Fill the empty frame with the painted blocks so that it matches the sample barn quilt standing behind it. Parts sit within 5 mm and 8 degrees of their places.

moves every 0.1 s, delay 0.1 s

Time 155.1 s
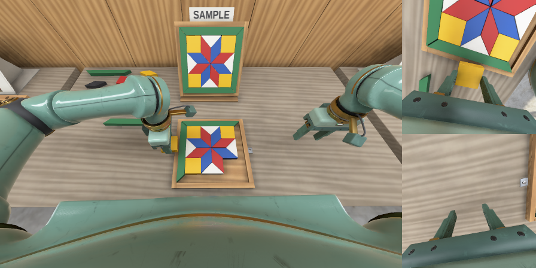C561 R588607306500600499400501503060e635553251 L477609300499600500508500400053e410567301

L555502485500502499500e556504516
L555502485500502499500e557503511
L555503483500502499500e556504506
L554504481500502499500e556504501
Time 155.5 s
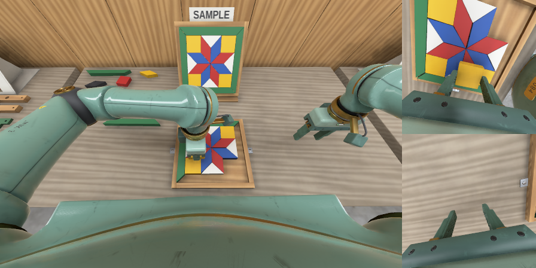C561 R588607306501600499400501502060e635553251 L500610294499600500505500400053e434567307

L550504481500502499500e551504496
L544503482500502498500e544505493
R499500500 L534503486e533505493
L522502490e521504495
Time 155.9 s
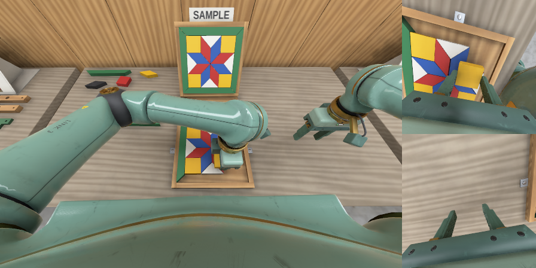C561 R588607306500600499400501502060e634554251 L520612287499600500502500400053e453568305

L512501495e511502496
Le504501498
L501500499500501500500
hold
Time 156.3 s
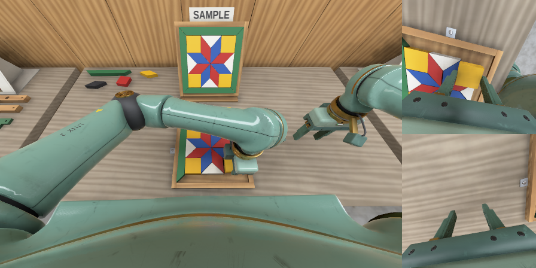C561 R588607306500600499400500502060e635554251 L525612285500600500502500400053e456569304

hold
hold
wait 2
L499500501
hold
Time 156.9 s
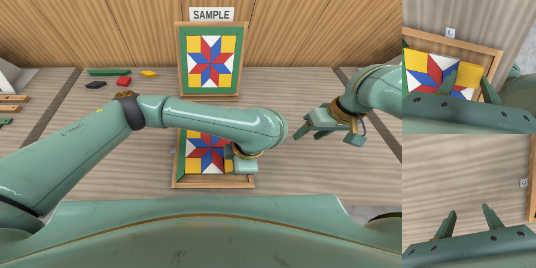C561 R588607306500600499400500502060e635554251 L525612285500600500501500400053e456569304

hold
hold
L501501498
L501504497500499500500
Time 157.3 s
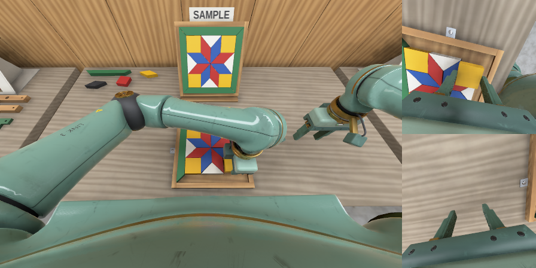C561 R588607306500600499400500502060e635554251 L525612285500600500501500400053e456569304

L501507498
L500509499
L499509501
L498509502
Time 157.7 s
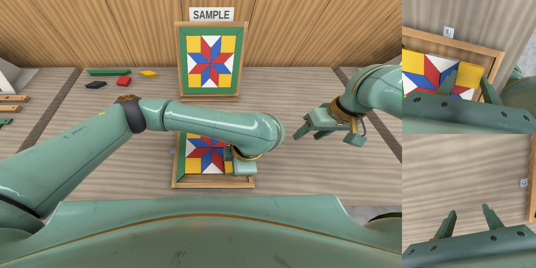C561 R588607306500600499400500502060e634554251 L525616285499600500502500400053e456572303

L498506502
L498503501
hold
hold
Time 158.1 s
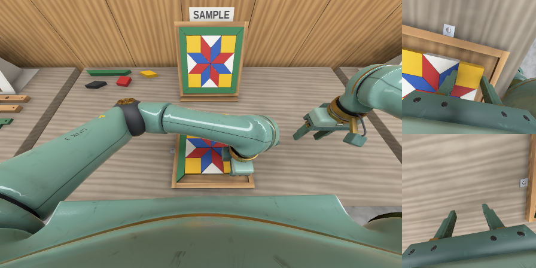C561 R588607306500600499400500502060e634554251 L524618286500600500502500400053e455573302

hold
L500500500500500500510
L500500500500500500509
hold
hold
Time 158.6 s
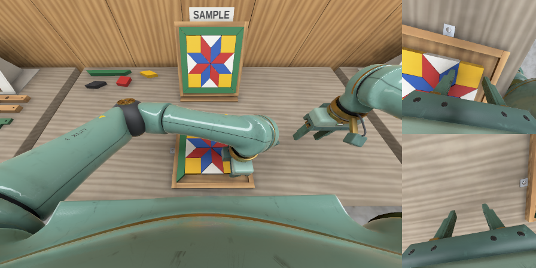C561 R588607306500600499400500502060e635554251 L524618286500600500502500400062e455573302

L500494499
L500484499e502490505
L495481501500498500481e497487507
L487487505500493500500e488489507
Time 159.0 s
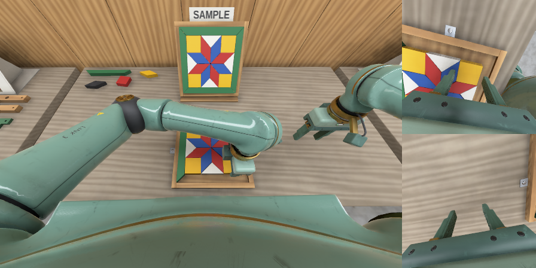C561 R588607306500600499400500502060e634553251 L524613286500600500503500400043e455570304

L478493509500488500500e478491508
L470495511500483500500e470491508
L466494512500481500500e465490508
L464494512500480500500e463489506
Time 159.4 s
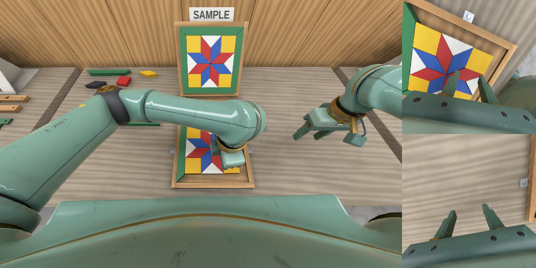C561 R588607306500600499400500502060e635554251 L512610290500600500525500403043e443566307

L464495511500480501500e463489504
L464495511499480501500e463490501
L464495510499480500500e462490499
L464495510500480500500e462490497
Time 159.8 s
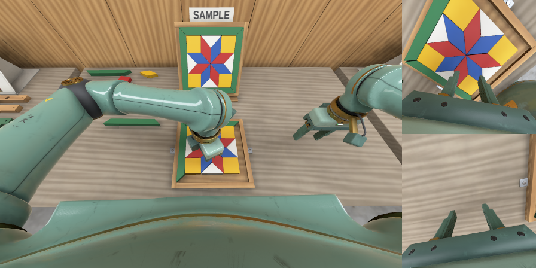C561 R588607306500600499400500502060e634554251 L497608295500600500552500415043e427562308

L464496509500480501500e462490495
L464496508500480501500e463491492
L464496507500480500500
L463496508500480500500
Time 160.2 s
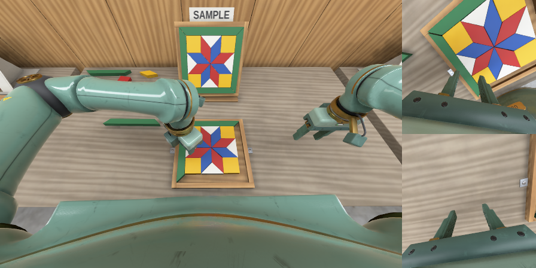C561 R588608306500600499400500502060e634554251 L482607298500600500574500433043e410558304

L463497507499480501500
L464497506499480501500
L464497505500480500500e465494480
L463497505500481500500e465496477
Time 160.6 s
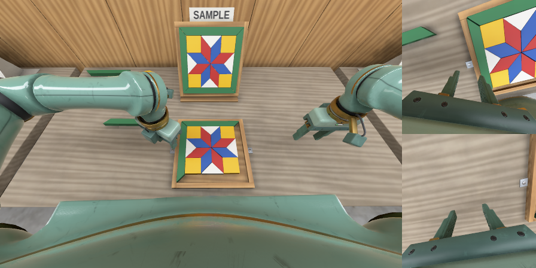C561 R588607306500600499400500502060e634554251 L467605301500600500591500458043e394555297

L463498504500481501500e467495476
L463498504500480501500
L463498503500480500500
L463498503500480500500
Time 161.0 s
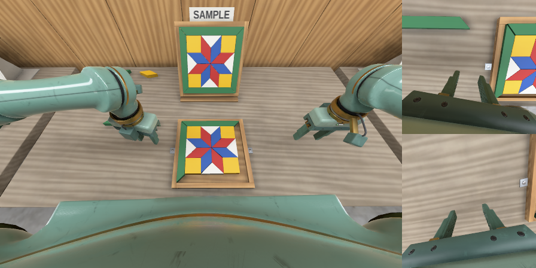C561 R588607306500600499400500502060e635553251 L451604303500600500599500485043e381552286

L463499502500480501500
L463499501500480501500
L463499500500480500500
L463500500500480500500
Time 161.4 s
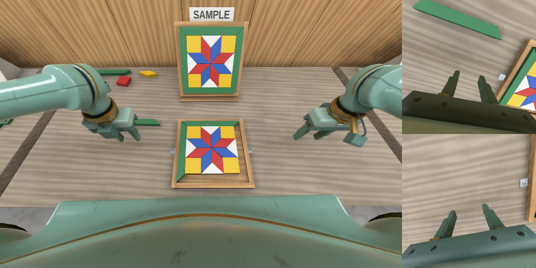C561 R588607306500600499400500502060e635553251 L435604303500600500599500515043e370548272

L463500500500481500500
L463500499500481501500
L463500498500480501500
L463500498500480500500
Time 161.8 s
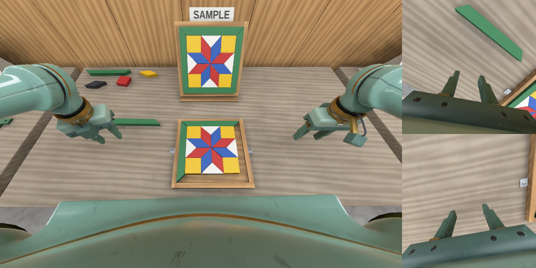C561 R588607306500600499400500502060e635553251 L420604303500600500591500542043e364545258

L463501497500480500500
L463501496500480500500
L463501495500480501500
L463501495500480500500
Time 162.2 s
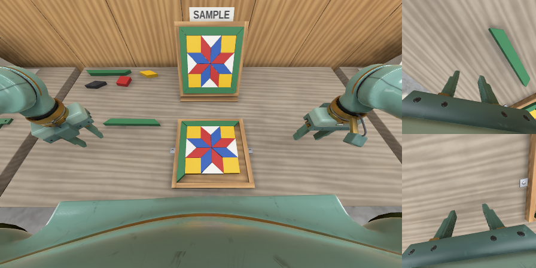C561 R588607306500600499400500502060e635553251 L404605302500600500574500567043e361542244

L463502495500480500500
L463502494500480500500
L464502493500481501500
L464503493500481501500
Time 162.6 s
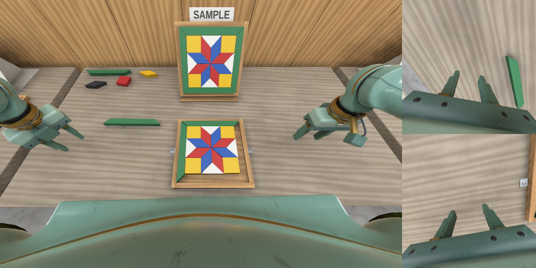C561 R588607306500600499400500502060e635553251 L389606299501600500552500585043e360538234

L464503492500480500500
L464503492500480500500
L464503491500480500500
L464504490500480501500
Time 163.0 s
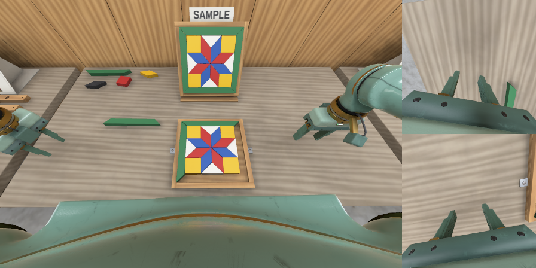C561 R588607306500600499400500502060e635553251 L373607296501600500525500597043e360535227

L464504490500480501500
L465504489500480500500e501500489
L473503491500485500500e501502493
L486501496500493500500e501499496
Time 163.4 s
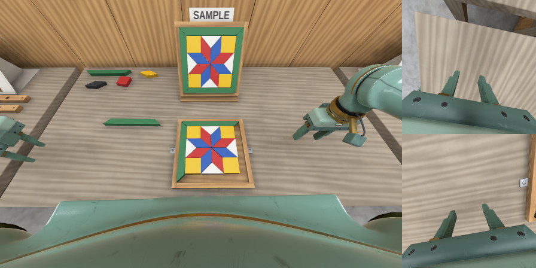C561 R588608307500600499400500502060e635554251 L360609292501600500499500600043e361535223

hold
L501499501500500501500
hold
hold
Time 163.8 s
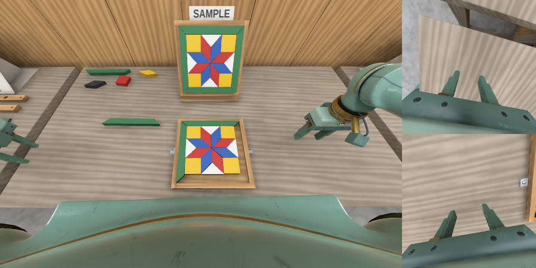C561 R588606306500600499400500502060e635553251 L359608291500600500497500600043e361533222

L490501496500494500500
L481503494500489500500
L481503493500490500500
L488502495500494500500
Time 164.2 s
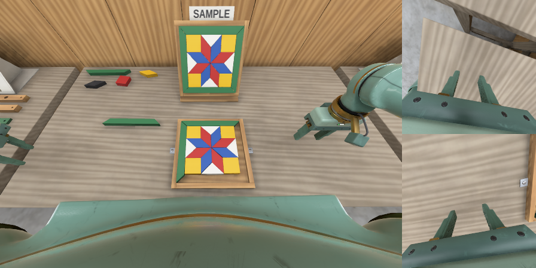C561 R588607306500600499400500502060e635553251 L353609289500600500486500599043e361533221

L495500498500497500500
hold
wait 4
L500500499
hold
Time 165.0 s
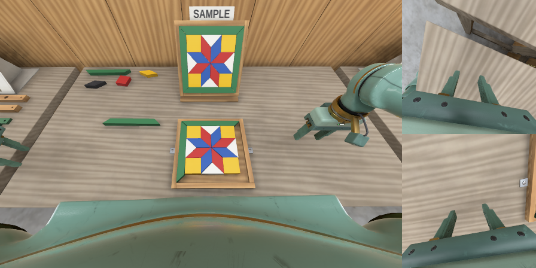C561 R588607306500600499400500502060e635553251 L352609289500600500484500599043e361533221

hold
hold
B499501498
B497504492
B495509482
